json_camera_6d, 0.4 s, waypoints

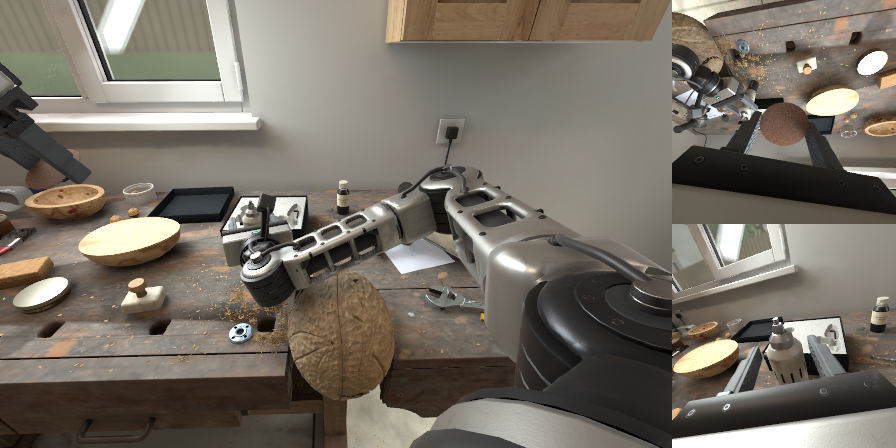R -168 -7 572, -36 -40 85, 93 -18 31, 64. L -334 -68 334, 10 51 85, -95 -20 24, 61. Camera 443, 0 -85 -52
{"right": {"position": [-0.168, -0.007, 0.572], "rotation": [-0.032, -0.900, -0.435, 0.934, -0.182, 0.308], "gripper": 0.064}, "left": {"position": [-0.334, -0.068, 0.334], "rotation": [-0.296, 0.834, -0.465, -0.950, -0.205, 0.237], "gripper": 0.061}}

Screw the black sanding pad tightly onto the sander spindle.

{"right": {"position": [-0.168, -0.007, 0.572], "rotation": [-0.032, -0.900, -0.435, 0.934, -0.182, 0.308], "gripper": 0.064}, "left": {"position": [-0.333, -0.068, 0.334], "rotation": [-0.296, 0.834, -0.465, -0.950, -0.205, 0.237], "gripper": 0.056}}
